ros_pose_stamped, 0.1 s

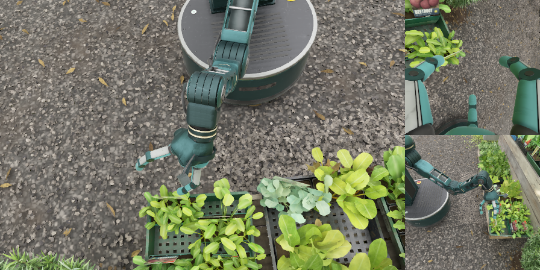R 619 -317 446, 5 -67 -74, -82 -45 35, 116, tips 0 -68 153, 57 33 153, -56 33 153. Camera 875 -201 1143, -42 -2 -91, 12 99 -8
pose: {position: {x: 0.6190, y: -0.3175, z: 0.4465}, orientation: {x: 0.831, y: -0.427, z: 0.188, w: 0.305}}
gripper: {position: 0.1159}
thumb: {thumb_x: 0.0000, thumb_y: -0.0682, thumb_z: 0.1529}
index: {index_x: 0.0565, index_y: 0.0326, index_z: 0.1529}
middle: {middle_x: -0.0565, middle_y: 0.0326, middle_z: 0.1529}

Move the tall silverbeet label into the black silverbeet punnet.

pose: {position: {x: 0.6556, y: -0.3367, z: 0.4318}, orientation: {x: 0.835, y: -0.444, z: 0.169, w: 0.279}}
gripper: {position: 0.1000}
thumb: {thumb_x: 0.0000, thumb_y: -0.0612, thumb_z: 0.1529}
index: {index_x: 0.0475, index_y: 0.0276, index_z: 0.1529}
middle: {middle_x: -0.0475, middle_y: 0.0276, middle_z: 0.1529}
